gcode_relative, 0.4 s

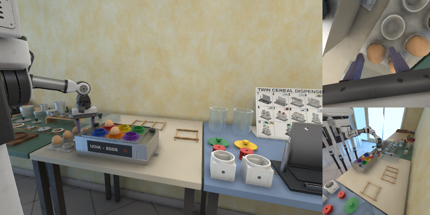R 670 136 46, 0 1 -100, -71 70 0, 57. Base. Camera -29 -446 370, 94 23 -23, 24 -97 1

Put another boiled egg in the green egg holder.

G91 G1 X0.0 Y0.0 Z0.0 A0.0 B0.0 C0.0 S54.0
